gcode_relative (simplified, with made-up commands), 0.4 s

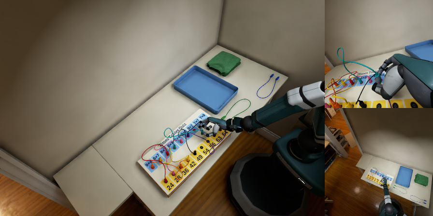R 459 -303 147, 85 0 -52, 0 -100 1, 2, tips 17 35 106, 20 58 108, 6 45 63. Base. Camera 826 134 1098, -22 -57 -79, -89 46 -8

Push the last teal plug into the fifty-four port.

G91 G1 X-0.9 Y1.4 Z-30.3 A0.5 B-0.3 C-0.4 S0.0
M100 (thumb) 1.2 0.2 0.0
